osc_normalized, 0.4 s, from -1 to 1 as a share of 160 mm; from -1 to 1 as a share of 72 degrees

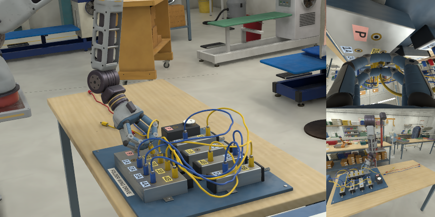R 585 -245 72, 30 -63 -71, 93 35 8, 0, tips 18 -4 131, 18 5 132, -18 7 131, -18 -8 131. Base. Camera 151 -1615 661, 32 89 -31, 93 -36 -7

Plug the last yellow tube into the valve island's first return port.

[0.048, -0.005, -0.017, -0.004, 0.173, -0.001, 1.00, 0.000, 0.000, 0.000, 0.000, 0.000, 0.000, 0.000, 0.000, 0.000, 0.000, 0.000, 0.000, 0.000, 0.000, 0.000]
